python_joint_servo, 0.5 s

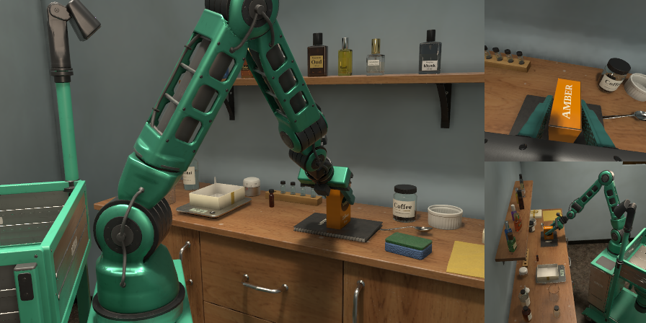R joints 18 24 41 131 -10 -17 -32, 813 232 86, 56 57 -61, 72 -70 0, 51. Camera 301 -939 456, 19 96 -20, 98 -20 -4
arm.servo_j([0.315, 0.423, 0.710, 2.287, -0.178, -0.297, -0.555])
arm.gripper.move(0.051)

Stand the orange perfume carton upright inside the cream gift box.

arm.servo_j([0.312, 0.432, 0.708, 2.282, -0.178, -0.295, -0.557])
arm.gripper.move(0.037)
